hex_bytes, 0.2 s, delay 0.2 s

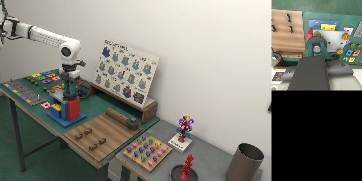R -282 556 993, 0 100 0, -92 0 40, 26. Base. Camera 741, 6 46 89, 99 -12 0

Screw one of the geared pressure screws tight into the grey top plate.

8008008008008008009E3800800800
